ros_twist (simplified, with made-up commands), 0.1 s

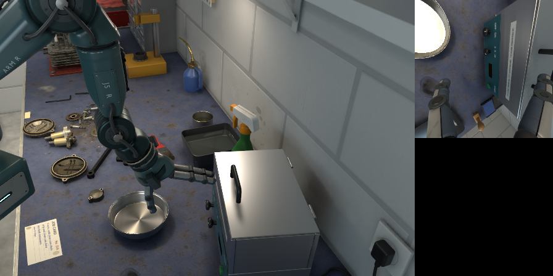R 338 369 182, 35 33 -88, 75 46 47, 106, tips 0 -64 122, 10 84 110, -10 84 110. Camera 648 -166 752, -34 75 -56, 91 42 1

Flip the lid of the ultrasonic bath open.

twist: {linear: {x: 0.061, y: 0.041, z: -0.045}, angular: {x: 0.00, y: 0.00, z: 0.00}}
gripper: {position: 0.106}
thumb: {thumb_x: 0.000, thumb_y: 0.000, thumb_z: 0.000}
index: {index_x: 0.000, index_y: 0.000, index_z: 0.000}
middle: {middle_x: 0.000, middle_y: 0.000, middle_z: 0.000}
